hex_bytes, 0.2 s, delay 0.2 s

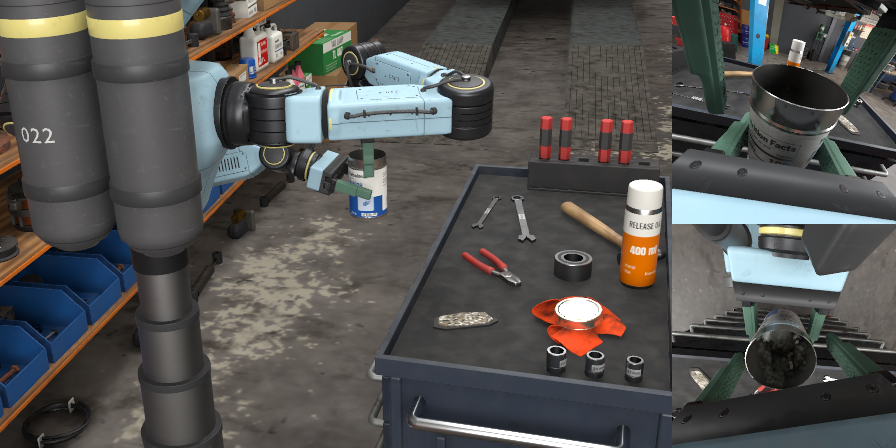R 40 605 1761, 0 100 0, -1 0 100, 108. L 46 656 1755, 92 26 -29, -30 0 -95, 77. Camera 1709, -2 39 92, 100 4 0

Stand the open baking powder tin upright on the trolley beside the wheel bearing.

7FE8037FA80D800802A2F800800800800800800641
